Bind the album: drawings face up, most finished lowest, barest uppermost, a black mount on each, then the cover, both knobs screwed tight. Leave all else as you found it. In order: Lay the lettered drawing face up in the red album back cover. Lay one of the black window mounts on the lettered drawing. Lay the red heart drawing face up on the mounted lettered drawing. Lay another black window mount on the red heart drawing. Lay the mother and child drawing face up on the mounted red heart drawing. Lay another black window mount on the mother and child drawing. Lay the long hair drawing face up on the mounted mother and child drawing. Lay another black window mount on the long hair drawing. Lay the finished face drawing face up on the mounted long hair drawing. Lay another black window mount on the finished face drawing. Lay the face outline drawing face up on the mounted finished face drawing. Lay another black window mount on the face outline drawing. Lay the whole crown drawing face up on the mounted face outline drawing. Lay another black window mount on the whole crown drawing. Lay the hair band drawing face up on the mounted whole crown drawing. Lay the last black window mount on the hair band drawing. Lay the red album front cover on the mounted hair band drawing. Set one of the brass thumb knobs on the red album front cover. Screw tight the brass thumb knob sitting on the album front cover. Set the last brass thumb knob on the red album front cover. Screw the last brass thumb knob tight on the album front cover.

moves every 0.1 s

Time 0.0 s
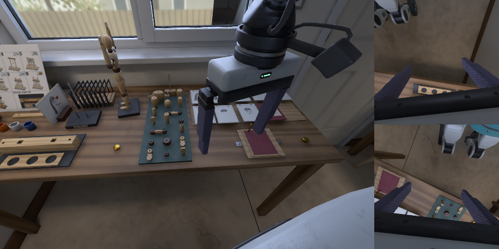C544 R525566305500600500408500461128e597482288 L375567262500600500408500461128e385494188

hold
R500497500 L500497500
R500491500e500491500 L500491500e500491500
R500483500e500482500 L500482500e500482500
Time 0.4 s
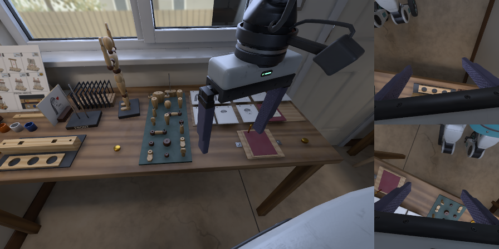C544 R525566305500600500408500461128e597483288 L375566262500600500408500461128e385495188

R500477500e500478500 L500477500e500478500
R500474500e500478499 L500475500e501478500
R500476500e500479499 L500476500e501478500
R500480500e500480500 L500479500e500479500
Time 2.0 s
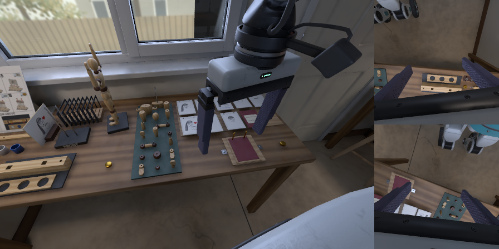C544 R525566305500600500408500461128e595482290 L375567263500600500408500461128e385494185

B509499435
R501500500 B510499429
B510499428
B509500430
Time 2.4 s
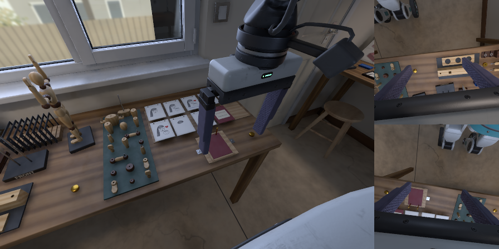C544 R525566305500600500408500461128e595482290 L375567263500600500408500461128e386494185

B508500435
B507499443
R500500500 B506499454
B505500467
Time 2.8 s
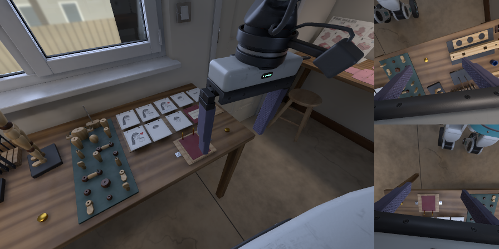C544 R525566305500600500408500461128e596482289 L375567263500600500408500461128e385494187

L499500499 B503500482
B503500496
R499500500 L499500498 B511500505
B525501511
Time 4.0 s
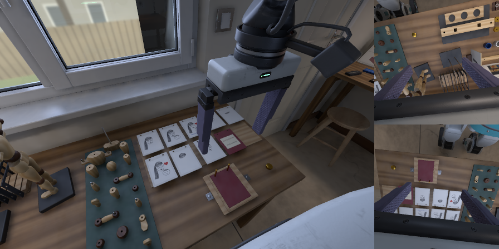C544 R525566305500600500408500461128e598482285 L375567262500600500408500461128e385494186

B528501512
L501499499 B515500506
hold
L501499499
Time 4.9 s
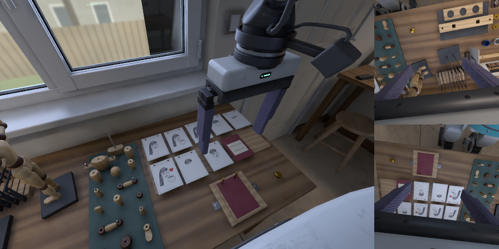C544 R525566305500600500408500461128e596482288 L375567262500600500408500461128e385494188

hold
R501500501500501500500
R502498504501502501500
R505496509501504502500
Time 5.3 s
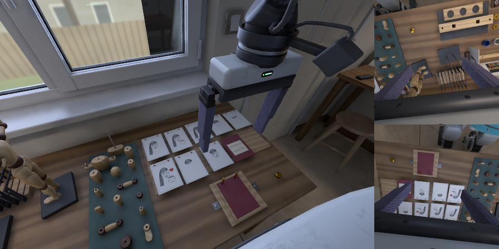C544 R526566306499600501407499463128e597482288 L375567262500600500408500461128e385494188

R508495514502507502500
R511493518503510503500e512503490
R514492520503512504500e516504487
R518491522503513505500e519508487
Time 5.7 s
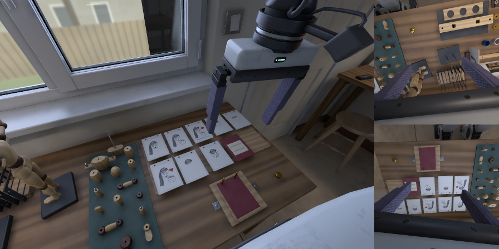C544 R531563314494600505403495478128e603485284 L375567262500600500408500461128e385494188

R522491525503515505500e521511487
R525491527502517506500e523514487
R528493527502518507500e524518486
R530495527502519508500e525522486
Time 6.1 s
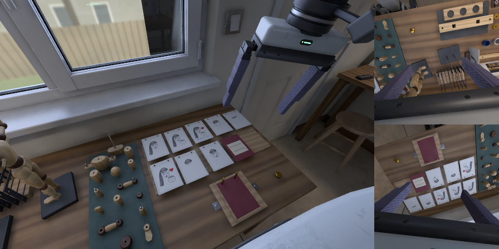C544 R541559324486599509401486500128e614491278 L375567262500600500408500461128e385494188

R532498526501519508500e524525488
R532503524499519509500e523528490
R531508522498519509500
R529513520496518509500
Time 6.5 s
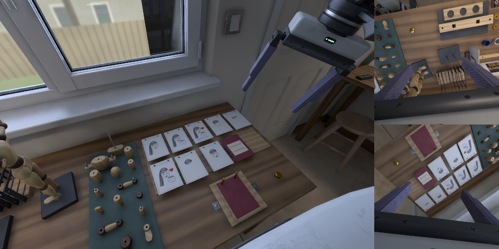C544 R556561336474596514410471531128e625505274 L375567262500600500408500461128e385494188

R525519518495517509500e516538499
R519524516494516509500e512540503
R512529515493514508500e508540507
R505532514492511507500e503539513
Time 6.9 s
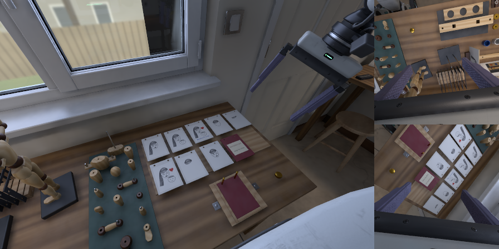C544 R563572343464593511424464554128e630522275 L375567262500600500408500461128e385494188

R497533512491508505500e499538518
R490534511491506504500e494535523
R484534510492505502500e490533525
R479532509492503500500e486527526 Le501498500
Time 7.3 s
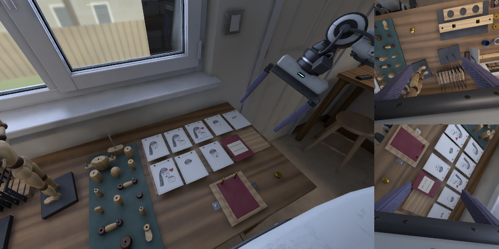C544 R558587348459591502431468565128e628538284 L375567262500600500408500461128e385494188

R476529509493501498500e482519530
R472526510494500496500e479516531
R472523509495499494500e477511530
R476519507497498493500e477504528
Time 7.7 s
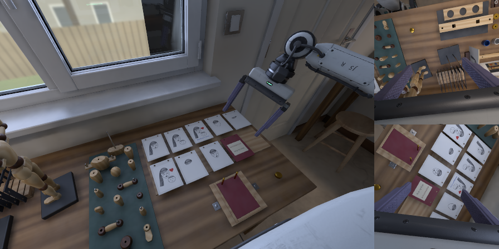C544 R547598351465594493429479567128e619545297 L375567262500600500408500461128e385494188

R479514508498498492500e477498526
R482511510500498491500e477495524
R484508510501498490500e476495522
R488505510502498490500e478492519
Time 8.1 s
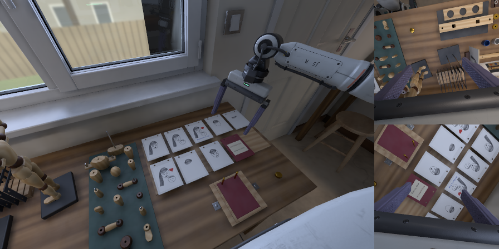C544 R539602356479597492424489564128e608544308 L375567262500600500408500461128e385494188

R491503510503499490500e479489517
R493501511503499491500e481490514
R495499511503499492500e483489512
R498498510504500493500e487489509
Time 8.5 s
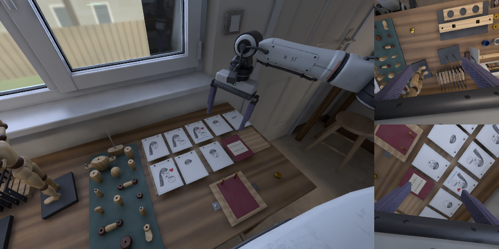C544 R536603360493600496422497563128e599539315 L375567262500600500408500461128e385494188

R499497508504500494500e490491507
R499497506503500495500e491492504
R499498505502500496500e492493504
R500499503
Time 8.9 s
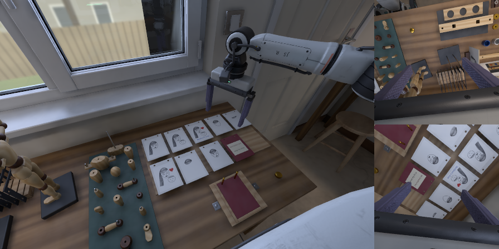C544 R536601363500600500422500563128e595535317 L375566262500600500408500461128e385493188

hold
R500499500
hold
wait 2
L499500500
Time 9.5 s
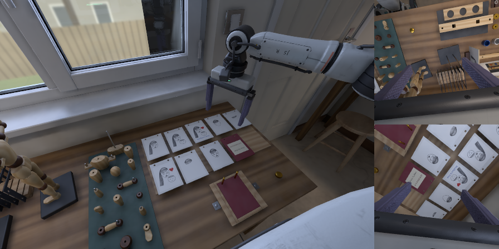C544 R536601363500600500422500563128e595535317 L375566262500600500408500461128e385494188

L496499499502499500500
L492498498503499500500
L488498496505499499500e499504487
L485498496506498499500e500505484
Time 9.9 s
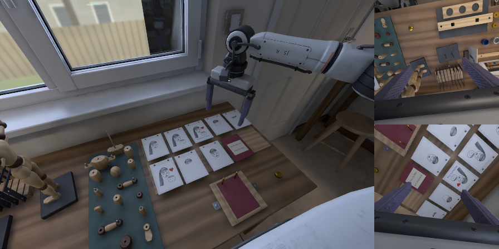C544 R536601363500600500422500563128e595535317 L372566261501600505408503460128e385496184

L483498496508498499500e499509481
L481499495509498499500e499513479
L480500495510498499500e499516478
L480502497511498499500e498519479
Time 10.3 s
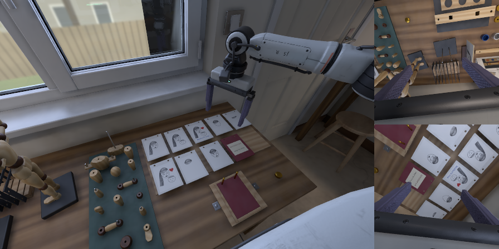C544 R536601363500600500422500563128e595535317 L365565260502599516410509458128e384501175

L481503499511499499500e498521479
L483505501511501499500
L485507504511502499500
L487508508511502499500e495528489
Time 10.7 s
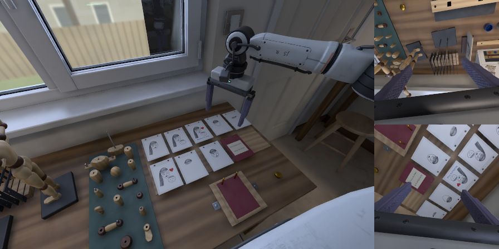C544 R536601363500600500422500563128e595535317 L356568260505593535410519461128e383511168

L490509511511503499500e494529493
L493509514511504500500e495525496
L495507517510504500500e495523499
L497506518509505501500e494521503
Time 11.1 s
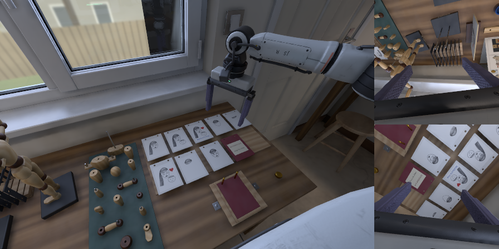C544 R536601363500600500422500563128e595535317 L353571266508586550408526470128e380523166

L499505519508505501500e494519505
L500504518507504501500e495516505
L501503516505504502500e496512505
L502501514504504502500e496509506
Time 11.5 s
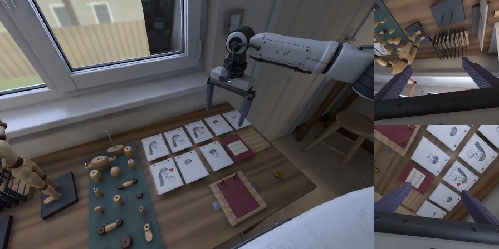C544 R536601363500600500422500563128e595535317 L352573274510581558406526480128e378530168

L501500512503503501500
L501500508502502501500
hold
L500500501501500500500
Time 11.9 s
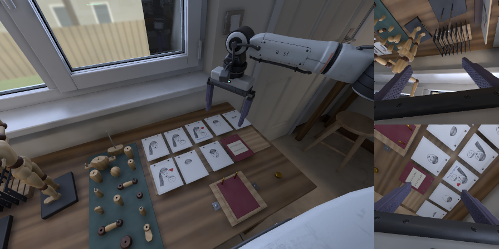C544 R536601363500600500422500563128e595535317 L353573277511579560405526484128e377532170

hold
hold
hold
L500501500
L499506501498499499500
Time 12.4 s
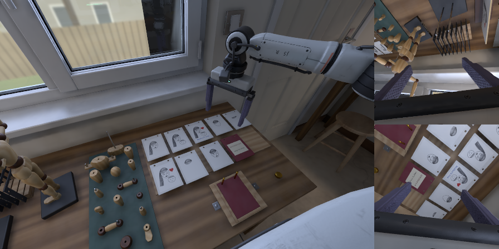C544 R536601363500600500422500563128e595535317 L353573278511579561405526484128e377532169

L498515503496498497500
L497526506493497495500
L496535509489496494500
L497541512486495495500
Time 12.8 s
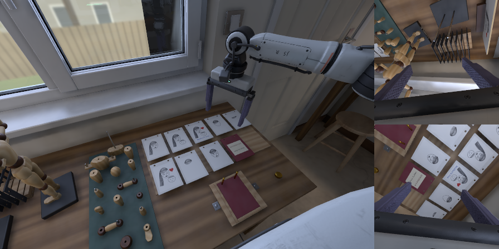C544 R536601363500600500422500563128e595535317 L352581279514583555407530478128e374538177

L498542514483495497500e490518543
L497537515481495501500
L494526514481495505500e494500549
L492519510481495507500
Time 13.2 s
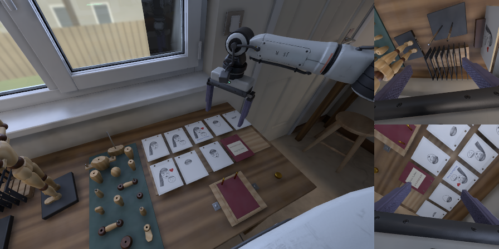C544 R536602363500600500422500563128e595535317 L350600286512595529410522463128e371544197

L488507508484495509500e499482538
L490503505487495508500e501480529
L490497503492496507500e501487519
L495499501496498504500
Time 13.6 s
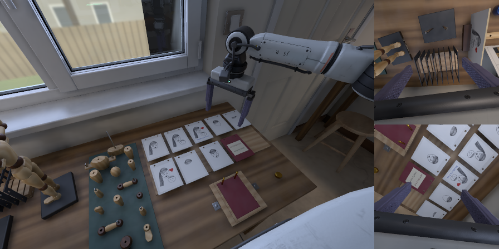C544 R536601363500600500422500563128e595535317 L346601289499599510411504454128e371537211

hold
hold
L501500500500501500500
hold
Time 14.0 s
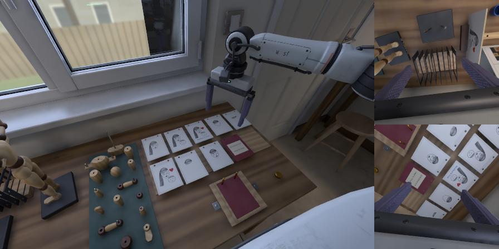C544 R536601363500600500422500563128e595535317 L345601289498600509412502453128e371537212

R499502501500501500500 L497501499500500500460
R495506503500503500500 L489502496500500500460
R488514507500507500500 L479507492500500501460
R478525513500513500500 L469516488
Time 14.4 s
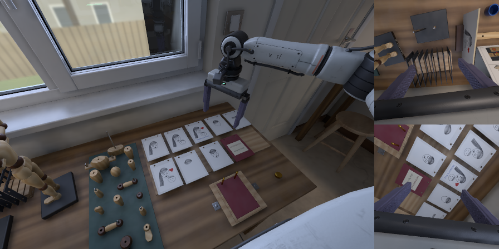C544 R532606365500600500428500569128e592536318 L339603286497600509411502454098e371538212

R472533518500517500500 L468522487500499502460
R469536520501519500500 L477522491500499502460
R470535519501518500500 L488518495500500501460
R474531517501516500500 L495510499500500501465
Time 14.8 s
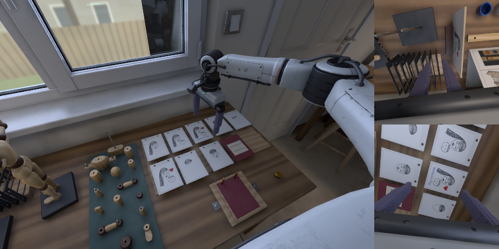C544 R521619372500600499446501584128e577542324 L330611283496600509412500453029e371541212

R480527514501512500500 L499505500
R488523508501507500500 L500501500500500500500
R494517504501504500500
R498510502
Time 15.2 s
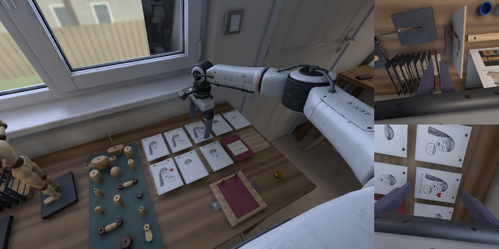C544 R514630376501600500458500591128e567548325 L330613283495600509412500453014e371541212

R499504501
hold
hold
hold
R500509500 L500506500
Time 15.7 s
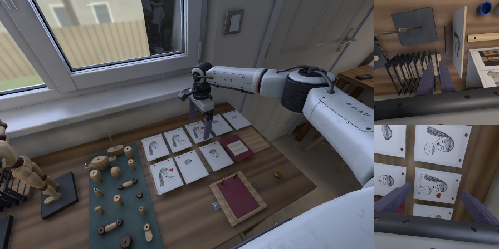C544 R514630376500600500458500591128e567548325 L330612283495600509412500453014e371541212

R500516499500501501500 L501512500
R500517499 L501517500
R501511500 L500518500
R500506500 L500514500
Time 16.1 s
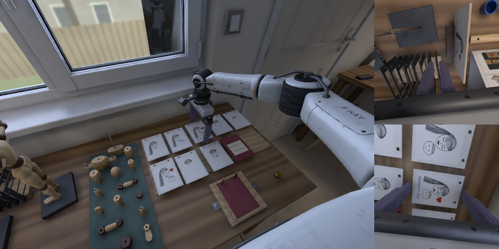C544 R514637376500600500459500591128e566551324 L330619283495600509412500453014e371544213

R500502501500500500492 L500509500500500500486
R500500500
L500501500
hold
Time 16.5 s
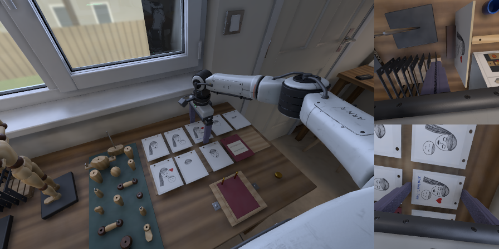C544 R514637376500600500459500591128e566551324 L330621283496600509412500453002e371544213

hold
hold
R500498500 L500499500
R500491500500500500496 L500494500
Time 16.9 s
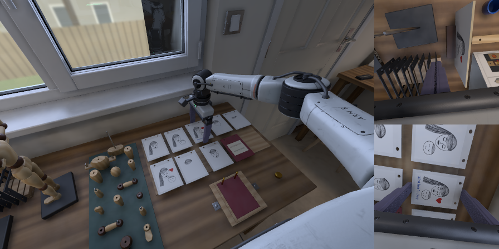C544 R514637376500600500459500591123e566551324 L330621283495600509412500453002e371544213

R501482498 L500485500e499490498
R507472485499500499500 L500468500
R513469470498500499500 L500452500
R519478456497500499500 L501443499
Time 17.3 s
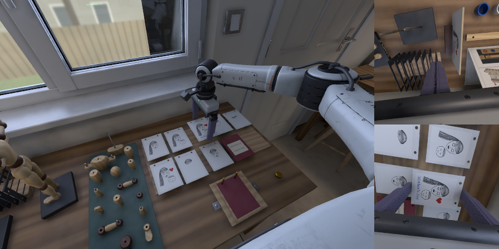C544 R518625368500600500459501591123e575546324 L330605283495599509412500453002e371539212

R523491445496500499500 L502441499500501501500
R525498440496500499500 L506441500501503502500
R526499439496500499500 L510440499502506502500
R526499439496500498500e536494482 L515438498503508503500
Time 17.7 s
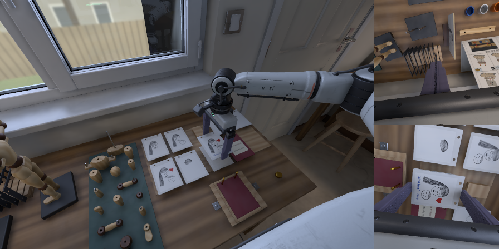C544 R529623342502600496459505591123e594544317 L333578283493599512409499459002e371531210

R525499439495500498500 L520438498504510504500e501481488
R525499440495500498500 L525441498504512504500
R525499441496500498500 L528445499505515504500
R523500446496500499500 L533448499505518505500
